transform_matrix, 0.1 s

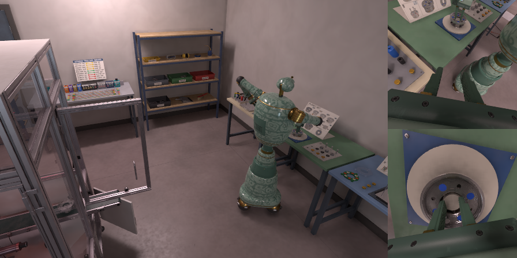R 432 39 911, -1 0 -100, 93 37 -1, 27. L 183 463 1078, 39 -66 -65, -86 -51 0, 40. Base. Camera -1528 -1557 2198, 35 80 -49, 92 -40 0
right matrix: -0.371 0.929 -0.005 0.432 0.929 0.371 -0.003 0.039 -0.001 -0.006 -1.000 0.911; gripper: 0.027
left matrix: 0.328 -0.863 0.385 0.183 -0.557 -0.506 -0.659 0.463 0.763 0.001 -0.646 1.078; gripper: 0.040
base: 0.000 0.000 0.000

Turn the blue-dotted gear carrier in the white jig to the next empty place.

right matrix: -0.126 0.992 -0.006 0.433 0.992 0.126 -0.002 0.040 -0.001 -0.006 -1.000 0.909; gripper: 0.040
left matrix: 0.328 -0.863 0.385 0.184 -0.557 -0.506 -0.659 0.463 0.763 0.001 -0.646 1.079
